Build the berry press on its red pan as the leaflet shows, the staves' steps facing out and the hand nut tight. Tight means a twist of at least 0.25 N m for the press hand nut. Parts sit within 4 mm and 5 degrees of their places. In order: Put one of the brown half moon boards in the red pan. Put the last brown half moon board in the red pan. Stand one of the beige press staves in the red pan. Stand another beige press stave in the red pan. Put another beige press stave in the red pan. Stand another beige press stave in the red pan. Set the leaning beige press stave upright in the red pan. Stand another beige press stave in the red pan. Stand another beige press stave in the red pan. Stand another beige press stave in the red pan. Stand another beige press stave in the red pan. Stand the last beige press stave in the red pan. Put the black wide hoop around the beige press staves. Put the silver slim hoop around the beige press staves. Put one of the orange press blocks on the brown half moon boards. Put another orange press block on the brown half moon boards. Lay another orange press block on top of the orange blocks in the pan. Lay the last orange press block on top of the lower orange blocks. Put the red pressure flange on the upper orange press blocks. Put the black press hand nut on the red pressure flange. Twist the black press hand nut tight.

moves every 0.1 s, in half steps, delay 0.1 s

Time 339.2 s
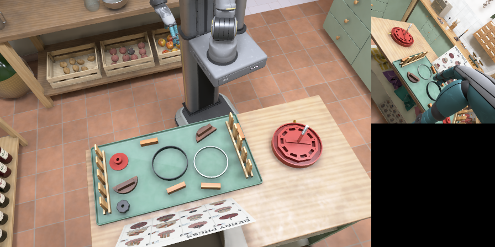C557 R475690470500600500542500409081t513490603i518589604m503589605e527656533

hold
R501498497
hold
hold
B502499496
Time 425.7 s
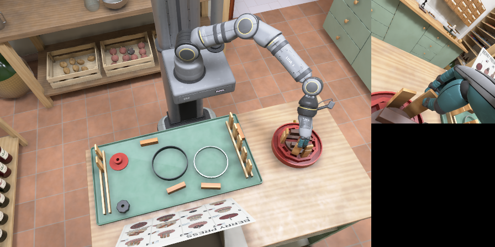C557 R594745378505599487467489406005t512530604i518548606m504546603e547683467

hold
R499500498500498500500
hold
R497502499502496499500
R497504499
R497508499
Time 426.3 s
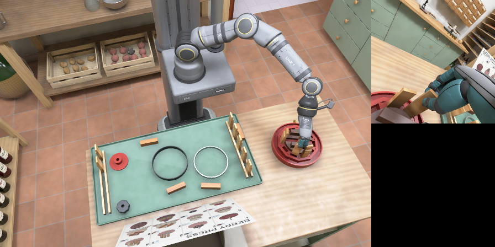C557 R594745378505599487468489406005t512530604i518548606m504546603e547683467

R497510499
R497512499
R498510501
R500510500
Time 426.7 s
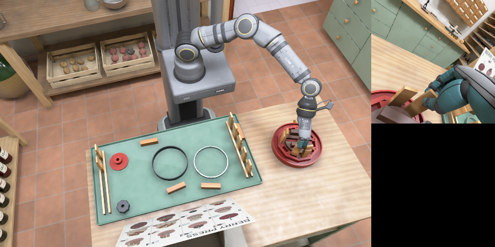C557 R594747378505599488469490406005t512530604i518548606m504546603e547683467

R500510500
hold
Rm500498500
Ri500499500m500499500
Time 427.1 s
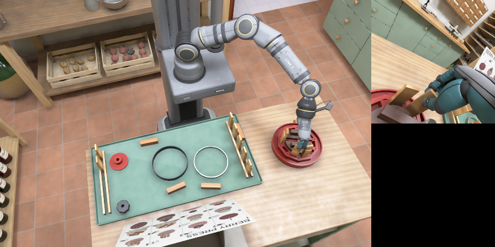C557 R594748378505599487469490406005t512530604i518548606m504546603e547683467

Rt500505498
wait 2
R499498496m500497499
R497490497
R496484495
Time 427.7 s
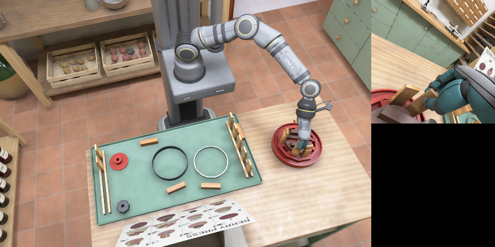C557 R594748378505599487469490406006t512530604i519549606m504547604e547684467

R495480493500500500500
R496482495m500498499
Rt500505498i500499500
hold
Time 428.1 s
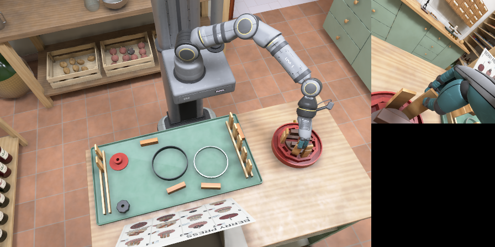C557 R594745377505599487469490406005t512530604i519549606m504547604e547683466

hold
hold
R497500499500498500500
R497500499500496500500
R498500501500494500500
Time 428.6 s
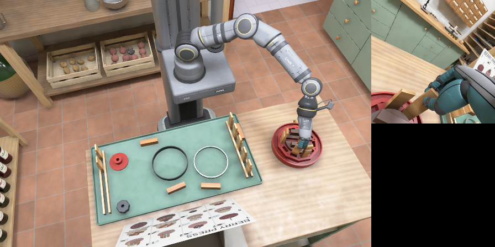C557 R594745377505599487469490406005t513531603i519550607m504548604e547682466

R498498501498494501500
R498498501498494501500
R498498501498494501500
R498498501500494500500
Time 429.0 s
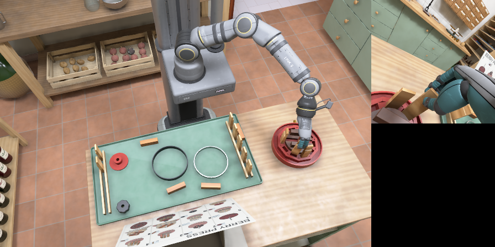C557 R594745377505599487472489405005t513531603i519550607m504548604e546682467

R500498500500494500500
R498500501500494500500
R498500501500494500500
R498500501499494498500
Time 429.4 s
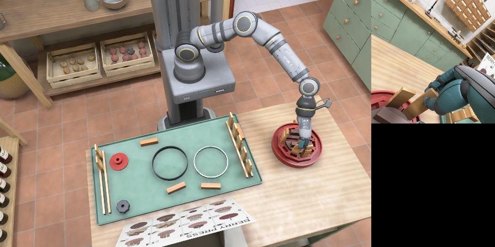C557 R594745378505599487475488404005t513531603i519550607m504548604e546681467

R498498501499494498500
R498498501498494501500
R497498499498494501500
R499498498498494501500
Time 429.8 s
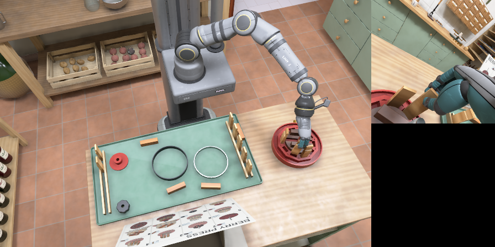C557 R594745378506599486479488403005t513531603i519550607m504548604e545680468

R497498499500494500500
R498498501500494500500
R498500501500494500500
R498500501500494500500
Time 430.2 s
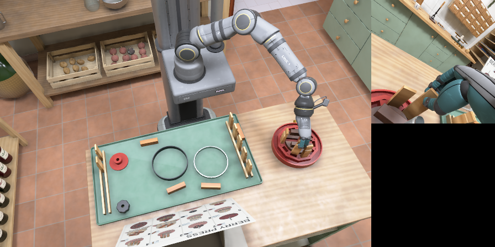C557 R594745378506599486482487402005t513531603i519550607m504548604e545679468

R498498501498494501500
R498498501497494499500
hold
R498498501500494500500
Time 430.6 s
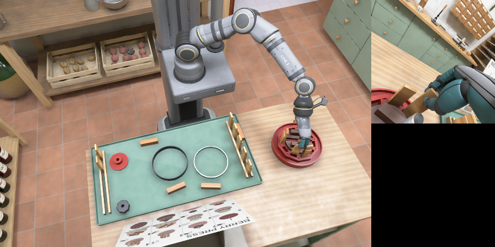C557 R594745378507599485486486402005t513531603i519550607m504548604e544678469

R500498500500494500500
R498498501500494500500
R497500499500494500500
R498500501500494500500
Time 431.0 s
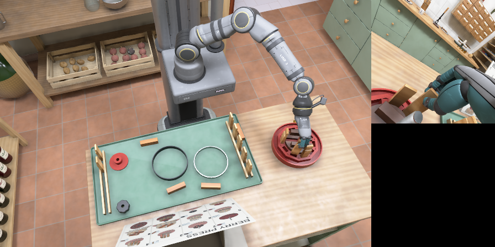C557 R594745378507599485489486402005t513531603i519550607m504548604e544677469

R497500499500494500500
R498498501497494499500
R498498501497494499500
R498498501497494499500
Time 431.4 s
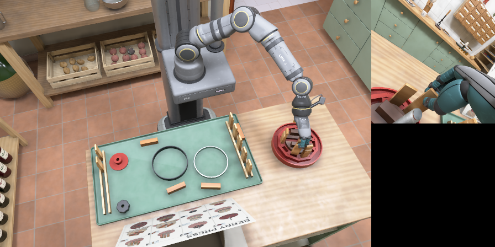C557 R594745378508599485492486401005t513531603i519550607m504548604e543676469

R497498499500494500500
hold
hold
hold
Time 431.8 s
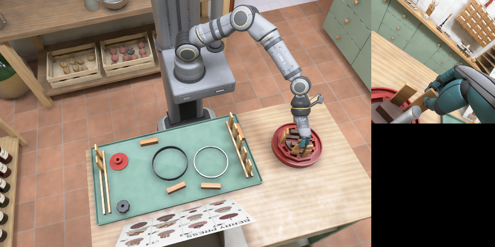C557 R594745379508598485495485401005t513531603i519550607m504548604e543676470

hold
R497500499500502500500
R498500501500504500500
R500500500500506500500
R500498500500506500500
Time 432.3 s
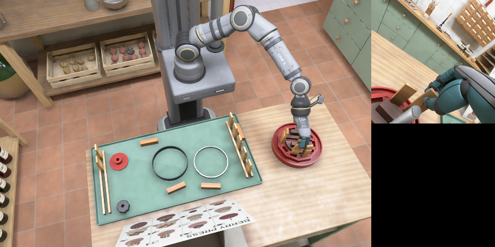C557 R594745379508598485494485401005t513531603i519550607m504548604e543676470

R499498498500506500500
R497498499500506500500
hold
R497500499500506500500
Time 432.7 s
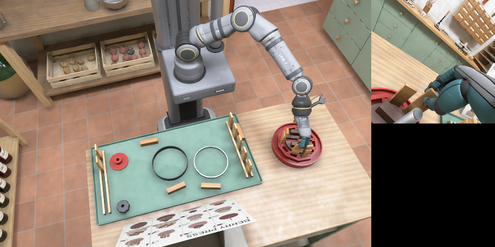C557 R594745378507598484491485402005t513531603i519550607m504548604e544677470

R499500498502506499500
R499500498502506499500
R499500498499506498500
R498500501500506500500
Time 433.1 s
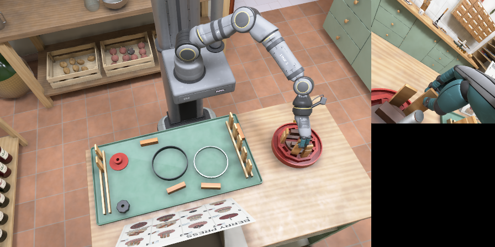C557 R594745378507599485488486402005t513531603i519550607m504548604e544677470

R498498501500506500500
R497498499500506500500
R499498498500506500500
R499500498500506500500
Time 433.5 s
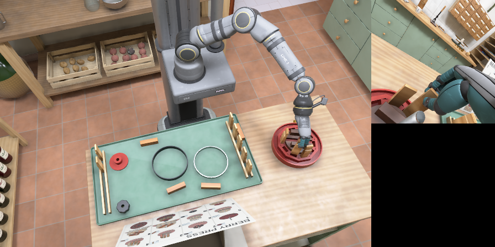C557 R594745378507598484484485402005t513531603i519550607m504548604e545678470

R499500498502506499500
R497500499502506499500
R497498499499506498500
R498498501499506498500
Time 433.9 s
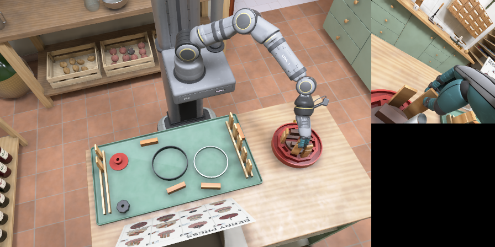C557 R594745378506599484481486403005t513531603i519550607m504548604e545679470

R500498500500506500500
R500500500500506500500
R499500498500506500500
R497500499500506500500
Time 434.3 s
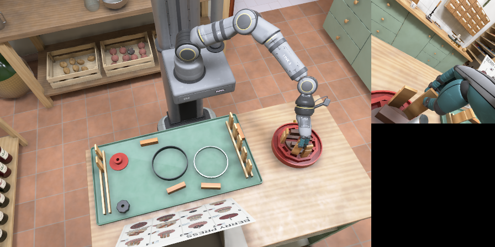C557 R594745378506598484478486404005t513531603i519550607m504548604e546680470

R497498499502506499500
R497498499502506499500
hold
R499500498500506500500
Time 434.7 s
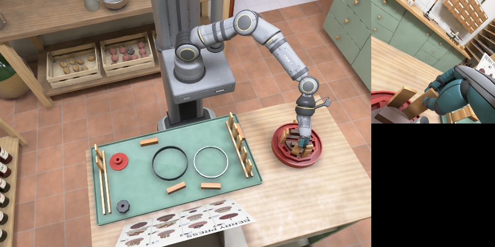C557 R594745378506599484474486404005t513531603i519550607m504548604e546681469

hold
R500500500500506500500
hold
hold
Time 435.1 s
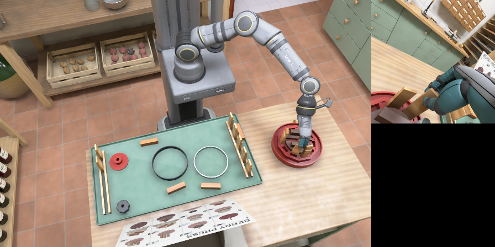C557 R594745378505599484471486405005t513531603i519550607m504548604e547682469

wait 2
R497498499500498500500
R497498499498496501500
hold
R497498499498496501500
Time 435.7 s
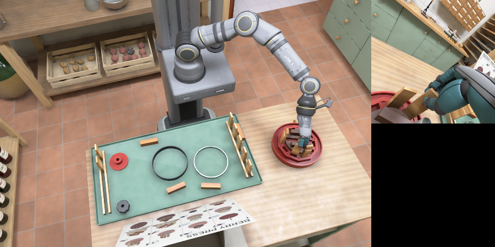C557 R594745378505599484472486405005t513531603i519550607m504548604e547682469

R497498499498494501500
R497498499498494501500
R497498499496494501500
hold
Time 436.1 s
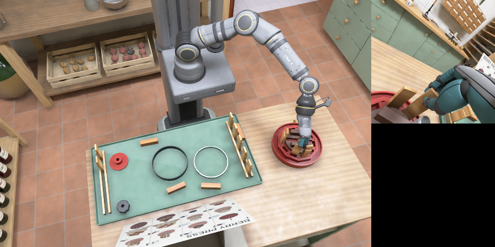C557 R594745378505598483475484405005t513531603i519550607m504548604e547681470

R498500501498494501500
R498500501498494501500
R498498501498494501500
R497498499497494503500
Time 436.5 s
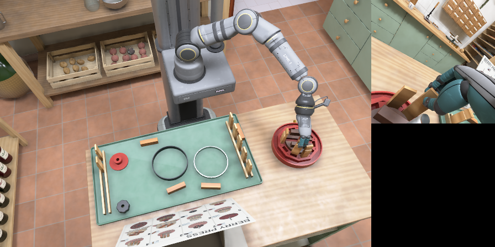C557 R594745378505598481478483404005t513531603i519550607m504548604e547681471

R497498499
R497498499496494501500
hold
R497498499498494501500
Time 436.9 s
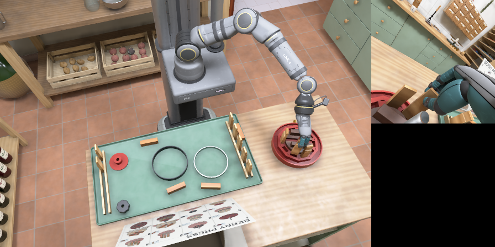C557 R594745379504598480481481404005t513531603i519550607m504548604e546681472

R497500499498494501500
R498500501498494501500
R498500501498496501500
R498500501498496501500
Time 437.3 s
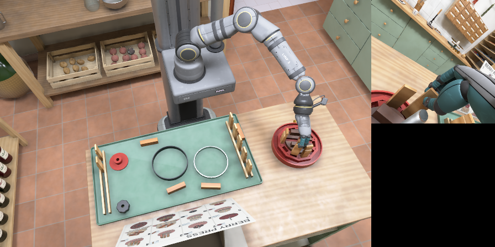C557 R594745378504598479484480403005t513531603i519550607m504548604e546680472

R497504499498496501500
R497508499
R497512499
R497512499
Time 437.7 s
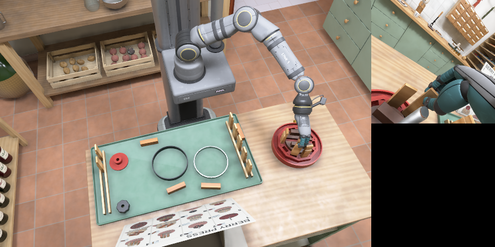C557 R594746379504597478486479403005t513531603i519550607m504548604e546680473

R497514499
R497512499
R499510498
hold
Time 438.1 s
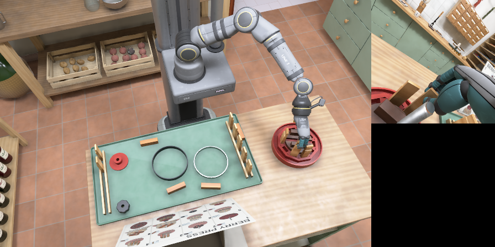C557 R594748379504597478486479403005t513531603i519550607m504548604e547681473

hold
hold
R497510499i500499500
R497518499t500505498m500498499
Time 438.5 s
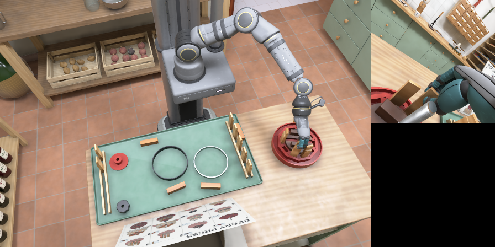C557 R594748379504597478486478403005t513531603i519550607m504548604e547681473

R497524499
R497528499
R497522499
hold
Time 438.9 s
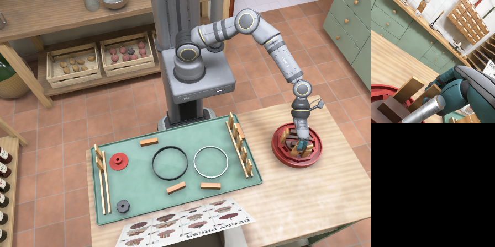C557 R594752379504597478486478403008t513530603i519552607m504550604e548683473

hold
hold
Rt500504499i500498500m500497499
Rt500501500i500499500m500499500
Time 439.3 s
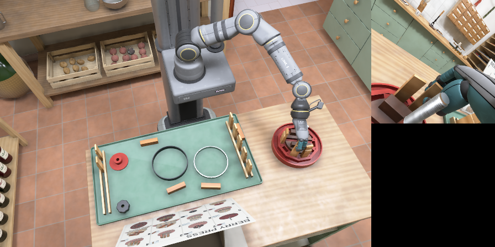C557 R594752379504597478486479403008t513530603i519552607m504549604e548683473

Rt500499500i500501500m500501500
Rt500499500m500502500
Rt500498500i499502500m500502500
R497498499t500498500i499503500m500503500
R497482499t500494500i499506499m500506500
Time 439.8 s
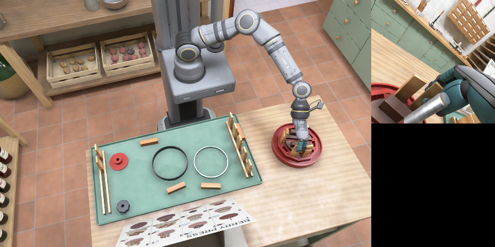C557 R594752379504597478486479403012t513528603i519553608m504552604e548683473

R496466500t500494501i500509499
R478450500500504500500i501504499m501503501
R453446501503508501500t500497501i502501499m501502501
R419452501503514501500i501498499
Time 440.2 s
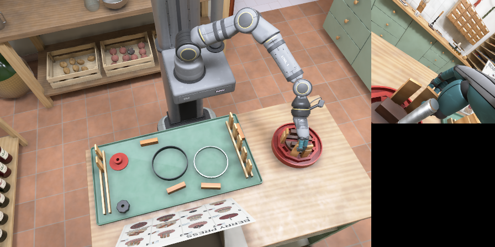C557 R593748379504597478486478403024t513522604i519561607m504557605e547681473

R394464502504518500500
R375474503504522500500m501500500
R367480504504524500500e467458526
R360484504505526502500
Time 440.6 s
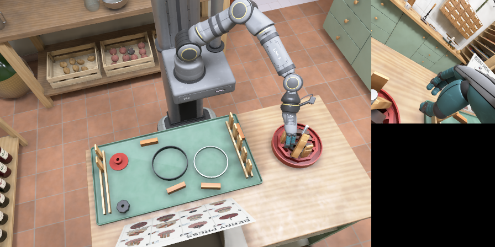C557 R578742379502598479478480405025t512521604i520559606m505558605e541673477

R358486503505526502500
R356486504504526500500
R355486502506526500500
R356486504506526500500
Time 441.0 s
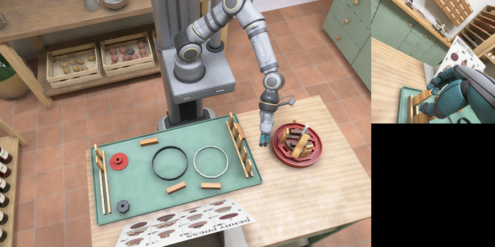C557 R555739380499598481464482408025t512521604i520558606m506558605e535666480

R356486504506526500500
R356486504504526500500
R356486504504526500500
R355486502504526500500
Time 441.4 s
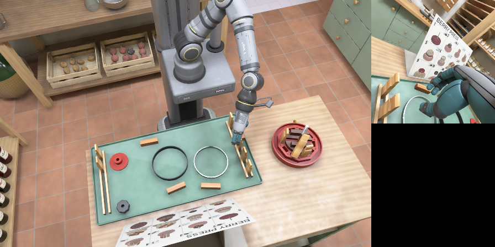C557 R532737381498599485451485414025t512521604i520558606m506558605e528660481

R356486504506526500500
R356486504506526500500
R356486504506526500500
R356488504504526499500
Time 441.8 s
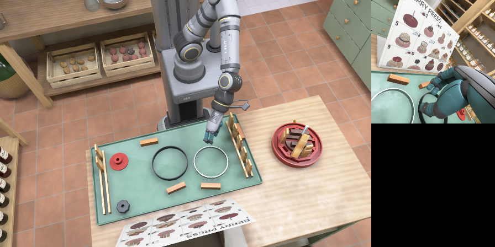C557 R508734381496599488439488421025t512521604i520558606m506558605e522656479

R356486504504524499500
R356486504504524499500
R356486504504524499500e451482467
R356486504504526499500
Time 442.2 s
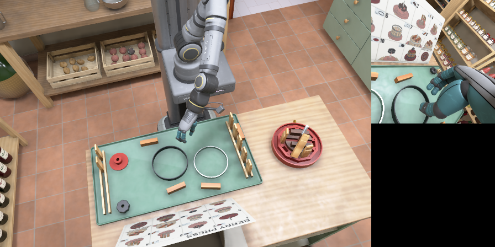C557 R485732382496600491429491430025t512521604i520558606m506558605e516653476

R356486504504526499500
R356486504504526499500
R356486504504526499500
R356486504504526499500
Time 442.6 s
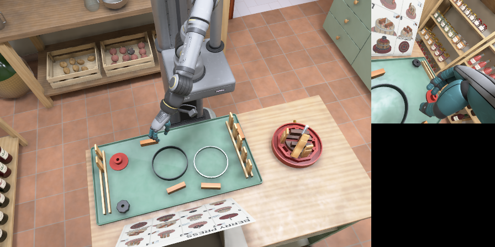C557 R461730383496600494419493441025t512521604i520558606m506558605e507651469

R356484504504526499500
R356484504503526497500
R355486502503526497500
R356492504503524497500
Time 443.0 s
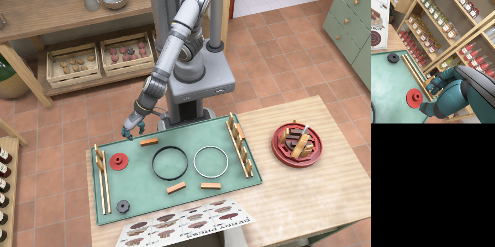C557 R438727384497600497412496453025t512521604i520558606m506558605e498651461

R357500506501524497500
R363514505501524497500
R369528505501524497500
R384548504501520497500
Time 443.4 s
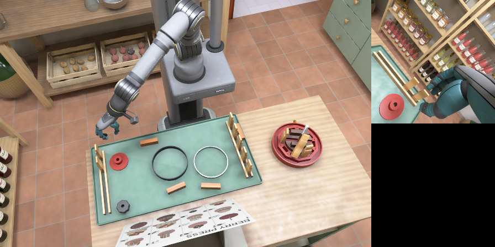C557 R415727384499600499406498466025t512521604i520558606m506558605e492655449

R401564504501518497500
R425582505
R450592504500510500500
R474594504
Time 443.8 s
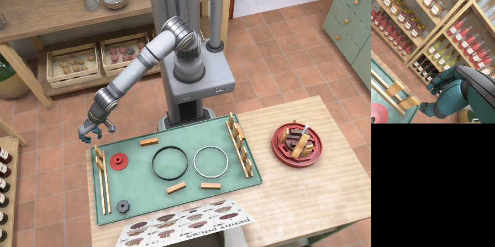C557 R398736385501600500403501476025t512521604i520558606m506558605e482663438

R487586501
R496572501
R498558501
R500536500
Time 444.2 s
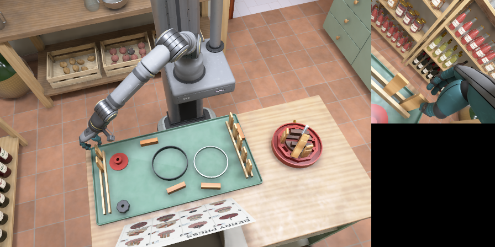C557 R395751385501600500402501478025t512521604i520558606m506558605e479669432

R500520500
hold
hold
hold
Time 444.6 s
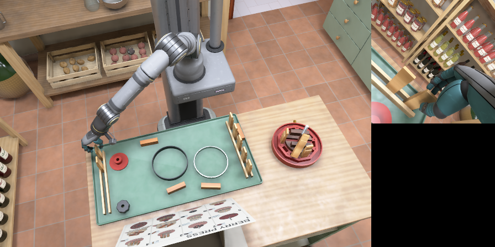C557 R395755385500600500402500478025t512521604i520558606m506558605e478671430

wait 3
R502498499
hold
hold
R502500499
hold
hold
Rt500505501i499497501m498497501
Rt500506500i499497500m498496500
Rt501507500i499497500m498495500
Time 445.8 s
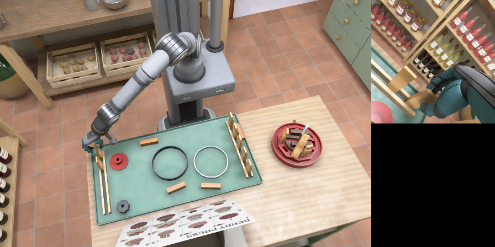C557 R395756385500600500402500478024t512522605i519558606m505557606e478671430

Rt501508499i500495499m499495499
Rt501508499i500496500m500495499
Rt501508499i500496500m500494499
Ri499496499m500495498
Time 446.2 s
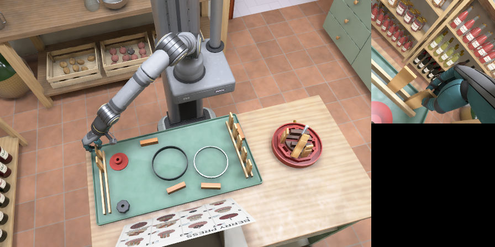C557 R395756385500600500402500478009t513531604i519553606m503551605e478671430

Rt501507499i499494499m500494498
Rt501510497
Rt500511497i500495499
Ri500493498
R500500500t499511496
Rt499510496
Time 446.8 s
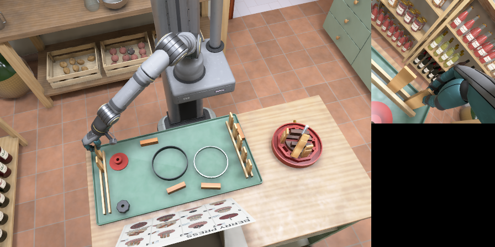C557 R395755385500600500402500478004t513533605i518550606m503549605e478671430

hold
R500494500
R500482500
R500466500
